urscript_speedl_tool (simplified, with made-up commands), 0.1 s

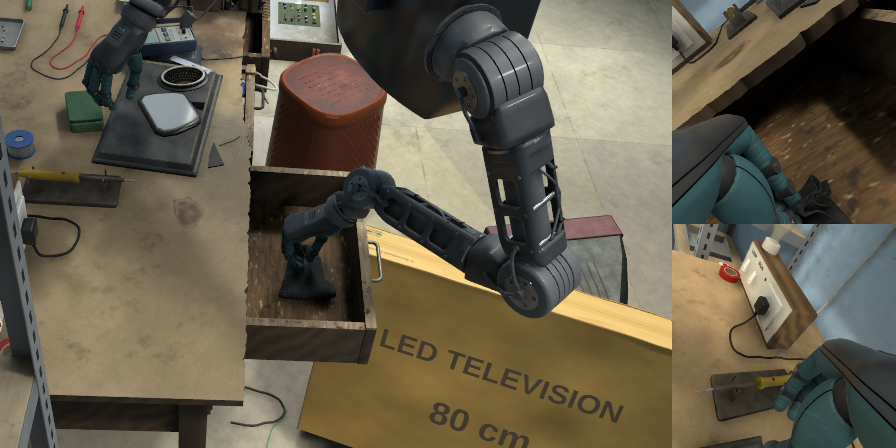R -261 1002 1275, 0 100 0, -66 0 -75, 28, tips 15 25 124, 21 68 125, 4 68 126, -13 69 122. L 93 1229 1140, 0 100 -1, 100 0 5, 3, tips 13 -28 124, 22 -45 124, 4 -46 125, -13 -47 122. Base. Camera 1870, 9 70 71, 99 -13 0

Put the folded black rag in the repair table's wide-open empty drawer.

right: speedl(in_tool([0.000, 0.000, 0.000, 0.00, 0.00, 0.00]), a=5)
right: rq_move(180)
right: set_thumb([0.000, 0.000, 0.000])
right: set_index([0.000, 0.000, 0.000])
right: set_middle([0.000, 0.000, 0.000])
right: set_ring([0.000, 0.000, 0.000])
left: speedl(in_tool([0.016, -0.008, 0.056, 0.00, 0.00, 0.00]), a=5)
left: rq_move(255)
left: set_thumb([0.000, 0.000, 0.000])
left: set_index([0.000, 0.000, 0.000])
left: set_middle([0.000, 0.000, 0.000])
left: set_ring([0.000, 0.000, 0.000])
set_base([0.000, 0.000, 0.00])
